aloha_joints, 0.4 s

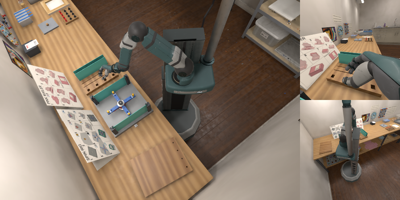R joints 103 41 121 -38 58, -38 -581 979, 39 -59 -71, -83 -56 2, 20, tips 15 29 125, 24 64 126, 6 64 125. Torso joints 722. Base. Camera 684 -126 2100, -42 -7 -90, -1 100 -8
[1.799, 0.711, 2.112, -0.668, 1.011, 0.21, 0.015, 0.029, 0.125, 0.024, 0.064, 0.126, 0.006, 0.064, 0.125, 0.722, 0.000, 0.000, 0.000]

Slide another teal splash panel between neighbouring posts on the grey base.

[1.868, 0.859, 1.653, -0.267, 0.888, 0.21, 0.015, 0.029, 0.125, 0.024, 0.065, 0.125, 0.007, 0.065, 0.125, 0.722, 0.000, 0.000, 0.000]
